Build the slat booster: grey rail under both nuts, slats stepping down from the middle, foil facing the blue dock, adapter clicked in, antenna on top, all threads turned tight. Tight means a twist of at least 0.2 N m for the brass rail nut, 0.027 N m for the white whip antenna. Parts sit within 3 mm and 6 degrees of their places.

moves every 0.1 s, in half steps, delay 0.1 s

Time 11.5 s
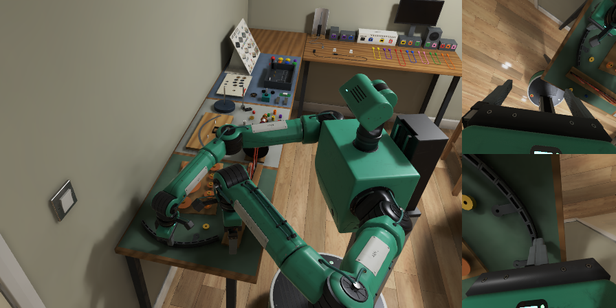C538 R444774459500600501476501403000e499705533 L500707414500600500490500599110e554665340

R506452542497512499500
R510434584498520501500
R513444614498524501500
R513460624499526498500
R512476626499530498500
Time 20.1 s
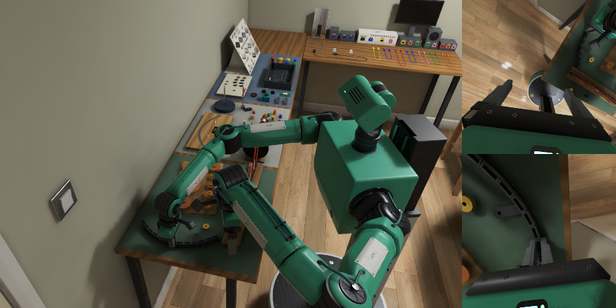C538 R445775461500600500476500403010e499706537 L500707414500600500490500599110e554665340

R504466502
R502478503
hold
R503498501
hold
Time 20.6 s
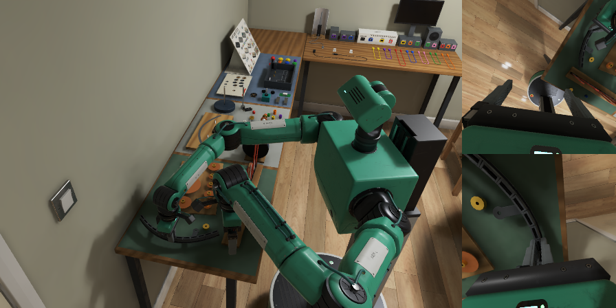C538 R445771461500600500476500403010e498703538 L500707414500600500490500599110e554665340

hold
hold
R503488527
R507476553
R508464584
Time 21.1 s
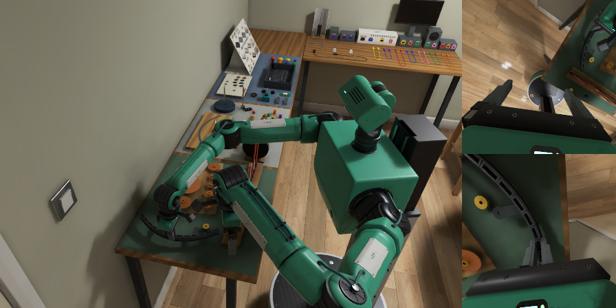C538 R446768468500600500476500403010e498702543 L500707414500600500490500599110e554665340

R509462607
R510466623499512498500
R513474628501526497500
R512482629502534499500
R512490629500534500500e534490602
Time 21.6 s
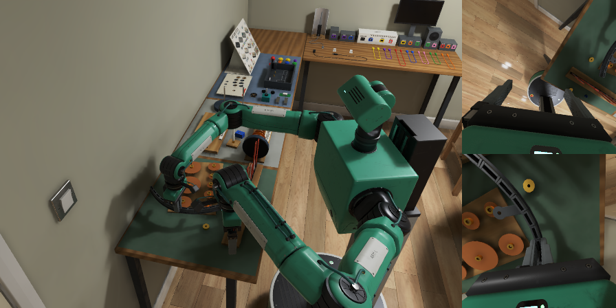C538 R449761501500600499458500409010e504698573 L500707414500600500490500599110e554665340

R512494629500534500500e541492598
R512496629500534500500e544498591
R512500629502534499500e548502586
R512500629502534499500e550502579
R512498626502534499500e554500574
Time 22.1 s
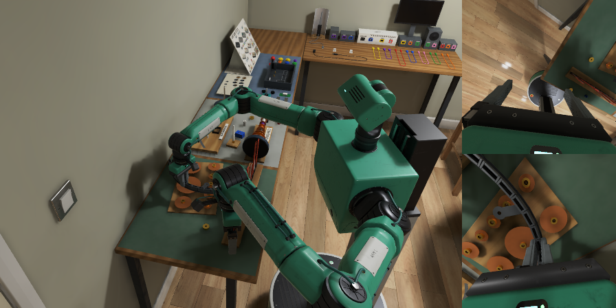C538 R451761533500600499434499425010e517696599 L500707415500600500490500599110e554665340

R512496626500534500500e555500569
R512498629500534500500e555500564
R512498629500534500500e555502557
R512498626500534500500e553502551
R511496625502532499500e552502545
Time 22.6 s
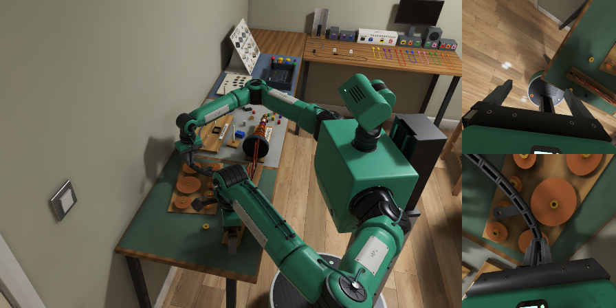C538 R454761568500600499413499450010e534696617 L500707415500600500490500599110e554665340

R510496628503532501500e549500537
R510498628501534502500e547502534
R512498626500534500500e542502530
R512498626500534500500e535502524
R511498625502534499500e531500518
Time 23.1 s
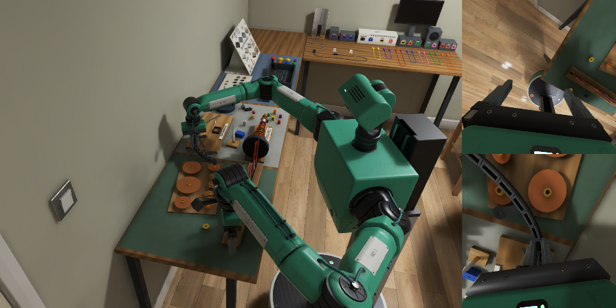C538 R457761603500600499402500480010e547697627 L500707415500600500490500599110e554665340

R511498625502534499500e524500515
R511502625501534502500
R511506625501536502500
R512512622503534501500
R510514613502530499500
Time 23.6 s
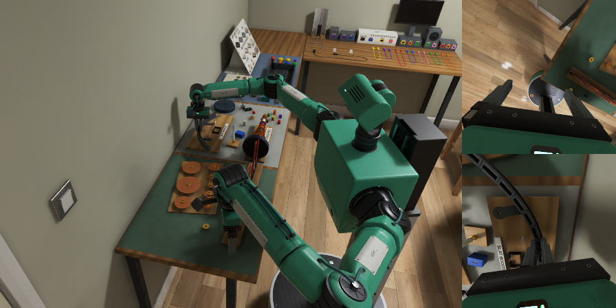C538 R460764641500600499401500515010e553698630 L500707415500600500490500599110e554665340

R507512587500522500500
R504510557501514502500
R503504527503508501500
hold
hold
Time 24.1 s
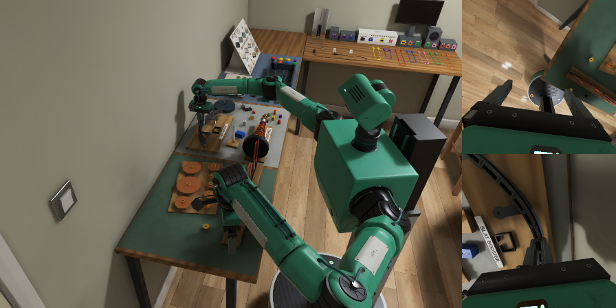C538 R461766652500600500403500525010e551699629 L500707415500600500490500599110e554665340

hold
hold
R502496496
R501496494
hold
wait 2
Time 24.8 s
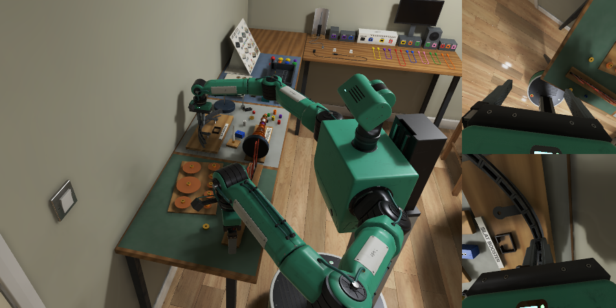C538 R461766651500600500403500525010e551699629 L500707415500600500490500599110e554665340

R497500502500498500500
R493506504501498502500
R495508503
R500510500
R502514499
R502518499
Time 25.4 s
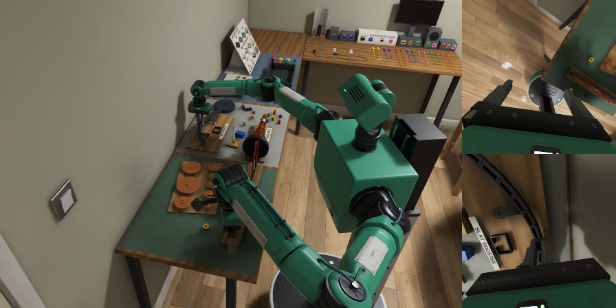C538 R459770652499600500403499524010e549700628 L500707415500600500490500599110e554665340

R502516499
R503510498
R503504498
R502498499
hold
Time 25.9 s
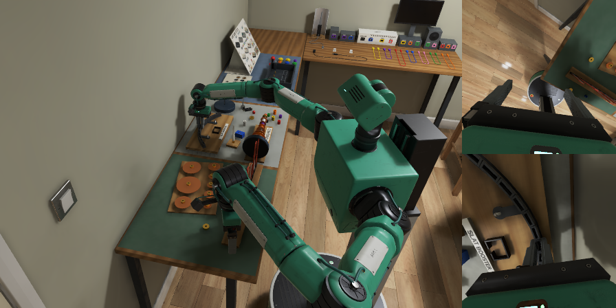C538 R459773652499600500403499524010e549701628 L500707415500600500490500599110e554665340

hold
R503496498500500500525
hold
hold
hold
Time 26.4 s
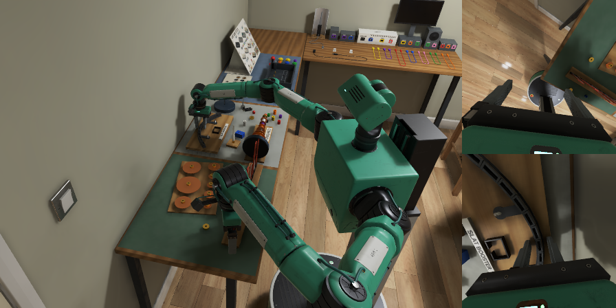C538 R459773652499600500403499524035e549701628 L500707415500600500490500599110e554665340

R501494497
R502474492500498500500
R503454479500492500500
R509454441500474500500e519478511
R513464400500456500500
R516472376500448500500
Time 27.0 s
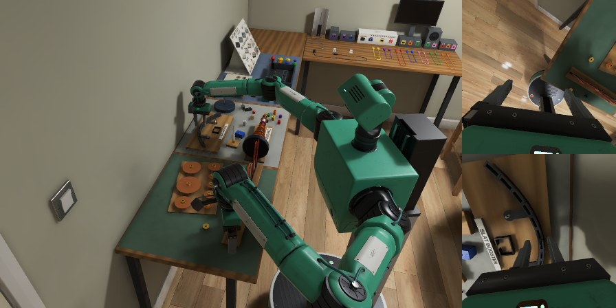C538 R460764640499600500400499506035e553698630 L500707415500600500490500599110e554665340

R516476372500444500511
R515476370500444500500
R515476370499444498500
R515476370499444498500
R515476370499444498500e474490486 Le498500501
